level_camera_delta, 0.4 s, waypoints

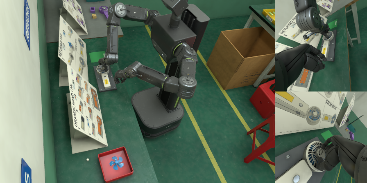R -139 1135 1108, 0 100 0, -58 0 81, 15, tips 8 20 91, 15 57 92, 5 38 53, -8 36 47, -18 35 42. L -4 1044 925, 0 100 0, 83 0 -55, 2, tips 8 -31 104, 22 -44 105, 3 -47 106, -11 -49 104, -25 -49 93. Base. Camera 1169, 7 77 63, 100 -9 0

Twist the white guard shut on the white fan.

R501488501500490500506t499497500i499504500m500500501r500499501l500500500 L502493492500500500578t501544499i499455498m501458498r501459498l501464494 B500500500
